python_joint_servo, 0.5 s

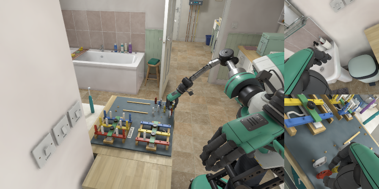R joints 40 112 -54 128 76 -29 26, 396 -390 72, -1 0 -100, 99 13 -1, 8, tips 15 31 125, 15 64 125, 7 43 74, -10 40 66, -21 39 60. L joints 119 58 -55 85 -100 111 -157, 472 346 483, 0 0 -100, -100 0 0, 96, tips 15 12 123, 21 -106 124, 4 -106 125, -13 -107 122, -28 -104 102. Torso joints 250. Base. Camera 707 603 831, -8 -84 -53, -100 9 1
right.servo_j([0.693, 1.954, -0.949, 2.234, 1.335, -0.508, 0.458])
right.gripper.move(0.008)
right.move_thumb(0.015, 0.031, 0.125)
right.move_index(0.015, 0.064, 0.125)
right.move_middle(0.007, 0.043, 0.074)
right.move_ring(-0.010, 0.040, 0.066)
right.move_little(-0.021, 0.039, 0.060)
left.servo_j([2.069, 1.012, -0.958, 1.492, -1.750, 1.939, -2.736])
left.gripper.move(0.096)
left.move_thumb(0.015, 0.012, 0.123)
left.move_index(0.021, -0.106, 0.124)
left.move_middle(0.004, -0.106, 0.125)
left.move_ring(-0.013, -0.107, 0.122)
left.move_little(-0.028, -0.104, 0.102)
torso.move(0.250)
base.move(0.000, 0.000, 0.000)

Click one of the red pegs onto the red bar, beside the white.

right.servo_j([0.686, 1.943, -0.958, 2.229, 1.307, -0.500, 0.474])
right.gripper.move(0.000)
right.move_thumb(0.015, 0.040, 0.125)
right.move_index(0.016, 0.056, 0.125)
right.move_middle(0.006, 0.043, 0.074)
